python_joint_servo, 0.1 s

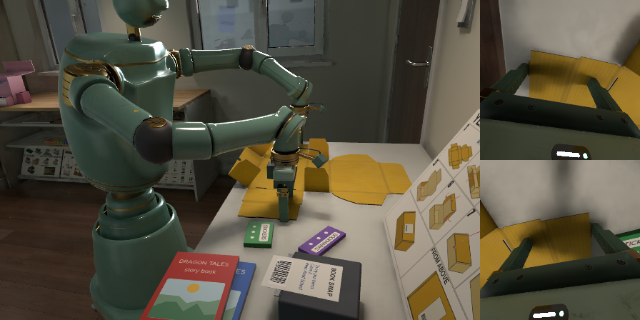R joints 85 34 -77 77 108 -106 74, 610 -220 14, 0 2 -100, 0 -100 -2, 110. L joints 107 33 -114 77 122 -80 64, 605 225 14, -1 -4 -100, 0 -100 4, 110. Torso joints 198. Base. Camera 700 -968 440, -25 90 -37, 97 24 -6
right.servo_j([1.488, 0.591, -1.336, 1.336, 1.884, -1.843, 1.294])
right.gripper.move(0.110)
left.servo_j([1.876, 0.582, -1.991, 1.348, 2.133, -1.393, 1.117])
left.gripper.move(0.110)
torso.move(0.198)
base.move(0.000, 0.000, 0.000)

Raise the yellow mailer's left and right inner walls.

right.servo_j([1.482, 0.587, -1.330, 1.333, 1.884, -1.830, 1.285])
left.servo_j([1.869, 0.583, -1.983, 1.345, 2.141, -1.385, 1.106])
